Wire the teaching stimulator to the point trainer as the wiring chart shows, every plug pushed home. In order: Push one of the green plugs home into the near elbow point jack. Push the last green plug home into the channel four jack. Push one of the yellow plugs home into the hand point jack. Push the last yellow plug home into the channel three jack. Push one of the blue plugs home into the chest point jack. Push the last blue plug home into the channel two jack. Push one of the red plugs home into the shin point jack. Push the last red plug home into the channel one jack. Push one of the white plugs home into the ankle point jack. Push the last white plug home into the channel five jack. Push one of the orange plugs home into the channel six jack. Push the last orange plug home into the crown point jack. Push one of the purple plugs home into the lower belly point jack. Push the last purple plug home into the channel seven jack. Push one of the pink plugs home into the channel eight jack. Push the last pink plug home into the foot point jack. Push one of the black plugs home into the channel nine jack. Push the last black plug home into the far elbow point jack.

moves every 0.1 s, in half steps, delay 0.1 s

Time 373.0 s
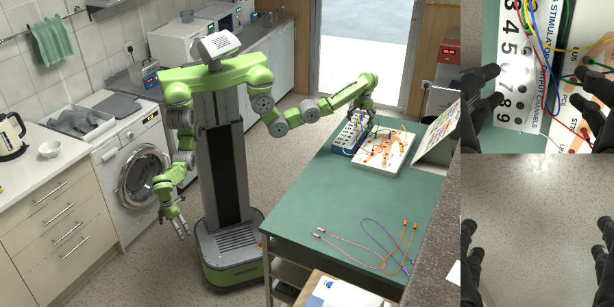C535 R412821577503600503570500428126t518426647i518574647m482574647r482426647e423781648 L652785710500597524585513449080t518548647i518452646m482452646r482548646e581754693

L529496439502516504500
L518496463500510502500
L505498488
hold
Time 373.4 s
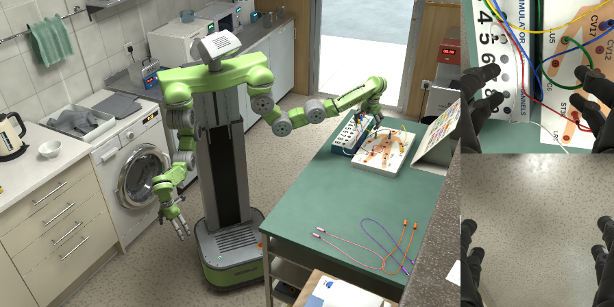C535 R412821577503600504570501428126t518426647i518574647m482574647r482426647e423781648 L656785703500597525581514444080t518548647i518452646m482452646r482548646e584753689

hold
hold
B501501494
B504502484
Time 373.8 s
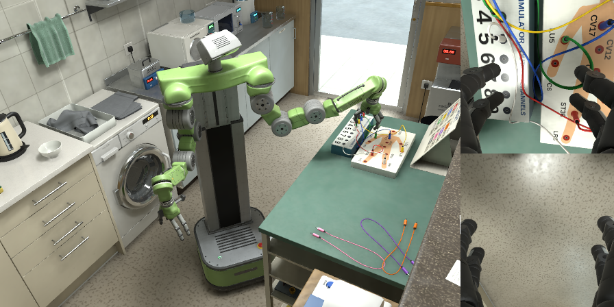C535 R411821578503600503569500428126t518426647i518574647m482574647r482426647e423781648 L656785702501597525581514443080t518548647i518452646m482452646r482548646e584753688

B508503472
B511504462
B514505451
B517505443
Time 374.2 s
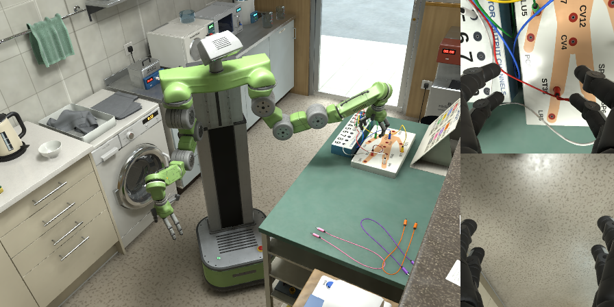C535 R399821582503600503559500419126t518426647i518574647m482574647r482426647e420781649 L658785672504597524573514433080t518548647i518452646m482452646r482548646e585753671

B519506436
B520507430
B521507426
B522507424
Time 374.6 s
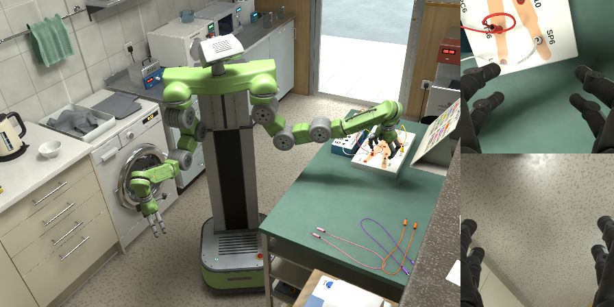C535 R383821589504600502543500409126t518426647i518574647m482574647r482426647e417781652 L655785630508597523559514420080t518548647i518452646m482452646r482548646e582753639

B522507423
L496496502 B521507425
B520506428
B519506433
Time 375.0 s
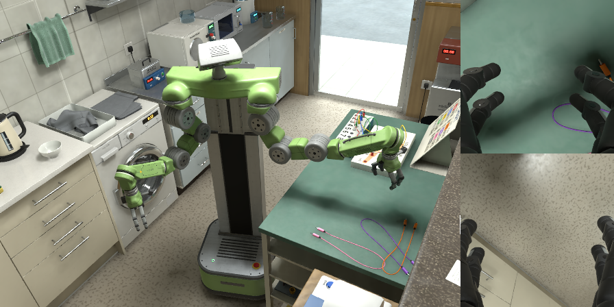C535 R366821603504600501521500402126t518426647i518574647m482574647r482426647e413781657 L640785580513597521539514409080t518548647i518452646m482452646r482548646e571753606

B518506440
B515505447
B512504456
B509504467
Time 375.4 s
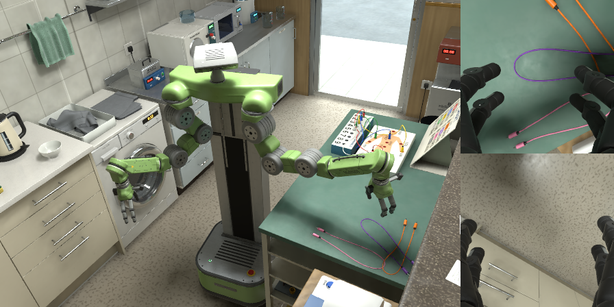C535 R356821615505600501504501400126t518426647i518574647m482574647r482426647e411781661 L622785547517597518523514404080t518548647i518452646m482452646r482548646e558753584

B506503478
B503501489
hold
hold
